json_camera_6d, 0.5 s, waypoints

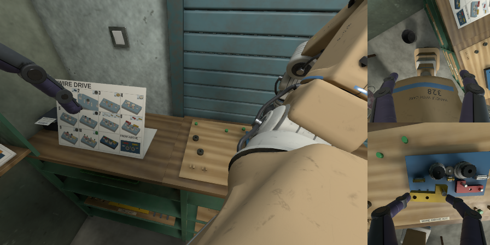R 330 57 598, 0 76 65, 93 23 -28, 70, tips 0 -45 146, 0 42 146. L -189 15 147, 0 76 64, 58 -52 62, 126, tips 0 75 146, 0 -74 147. Base. Head -54 40. Camera 544, 0 -76 -65
{"right": {"position": [0.330, 0.057, 0.598], "rotation": [0.365, -0.606, 0.707, 0.931, 0.234, -0.281], "gripper": 0.070, "thumb": [0.000, -0.045, 0.146], "index": [0.000, 0.042, 0.146]}, "left": {"position": [-0.189, 0.015, 0.147], "rotation": [-0.813, -0.375, 0.446, 0.583, -0.524, 0.621], "gripper": 0.126, "thumb": [0.000, 0.075, 0.146], "index": [0.000, -0.074, 0.147]}, "base": [0.000, 0.000, 0.000], "head": [-0.948, 0.700]}

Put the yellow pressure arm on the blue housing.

{"right": {"position": [0.326, 0.080, 0.609], "rotation": [0.283, -0.623, 0.729, 0.959, 0.180, -0.218], "gripper": 0.055, "thumb": [0.000, -0.027, 0.144], "index": [0.000, 0.015, 0.142]}, "left": {"position": [-0.188, 0.015, 0.147], "rotation": [-0.812, -0.375, 0.446, 0.583, -0.524, 0.621], "gripper": 0.126, "thumb": [0.000, 0.075, 0.146], "index": [0.000, -0.074, 0.147]}, "base": [0.000, 0.000, 0.000], "head": [-0.947, 0.700]}
